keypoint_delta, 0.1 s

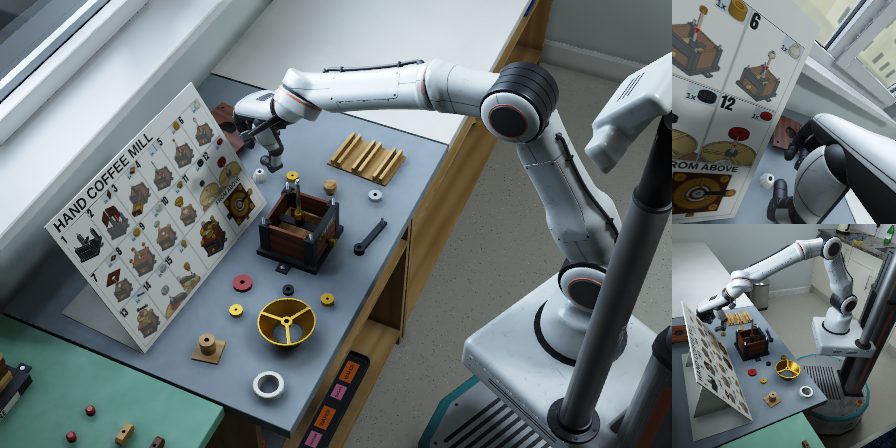R -166 1324 1381, -2 100 3, -58 -4 82, 21, tips 24 37 155, 24 96 156, 9 62 105, -14 57 94, -30 55 84. Base. Camera 1389, 0 74 67, 100 1 0

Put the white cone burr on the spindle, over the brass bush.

R500519500497499504502500497t500500500i500500500m500501500l500500500 B500500500
